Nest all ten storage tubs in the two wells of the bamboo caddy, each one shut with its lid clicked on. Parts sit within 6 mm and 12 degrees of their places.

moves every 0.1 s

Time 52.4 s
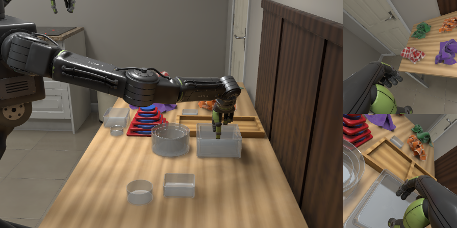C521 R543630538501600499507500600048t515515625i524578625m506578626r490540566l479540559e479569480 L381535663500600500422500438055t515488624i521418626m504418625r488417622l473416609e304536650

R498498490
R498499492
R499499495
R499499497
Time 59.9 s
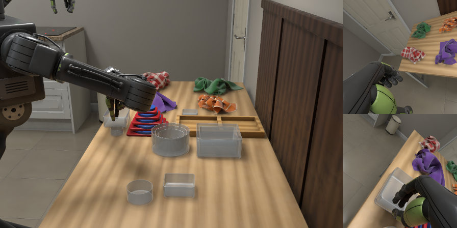C521 R444635588501600499506501600006t515536624i524557626m506557625r490540566l478539559e476580496 L381535663500600500422500438055t515488624i521418626m504418625r488417622l473416609e304536650

R500500497t500505500i499494500m500495500
Rt500505500i500494500m500495500
Rt500505500m500495500
Rt501504499i499497499m500498499
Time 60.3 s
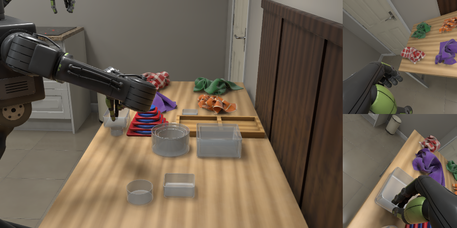C521 R444635587501600498506501600000t515538625i525553627m507553626r490540566l478539559e476580496 L381535663500600500422500438055t515488624i521418626m504418625r488417622l473416609e304536650

R500500498t501509496i498495497m499497497r500500498l501500499
Rt502515494i498493497m499494496r500500497l501500497
Ri498493497
Ri498492497r500500497
Rr500500497l501501498
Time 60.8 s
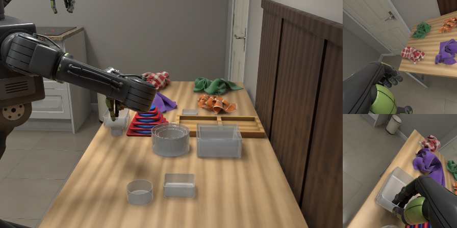C521 R444635587501600498506502600000t515539624i524553626m506553625r490540563l479539557e476580496 L381535663500600500422500438055t515488624i521418626m504418625r488417622l473416609e304536650

R499496499l501501498
R499493499501500500500r500500497l500501498
R500490499
R501487498501500500500r500501497l500500498
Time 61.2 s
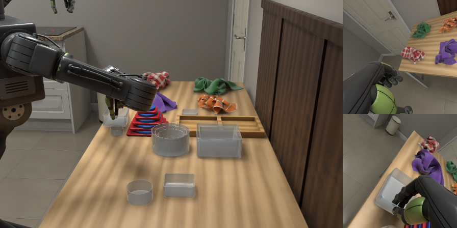C521 R444633587501600499506501600000t515540624i524552626m506553625r490540560l479540554e477579496 L381535663500600500422500438055t515488624i521418626m504418625r488417622l473416609e304536650

R500481498
R500474498r500501498l500501498e506485500
R500461498e507477504
R501449498m499492496r499501498e508472504
